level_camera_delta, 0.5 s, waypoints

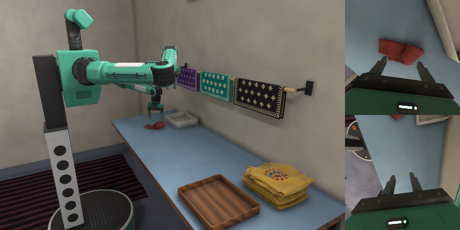R -15 274 1379, 0 100 1, 89 -1 46, 40. L -144 559 1636, -8 100 1, 95 8 -30, 85. Base. Camera 637, -1 31 95, 100 3 0

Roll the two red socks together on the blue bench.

R500500500 L523550501500512500495 B500500500
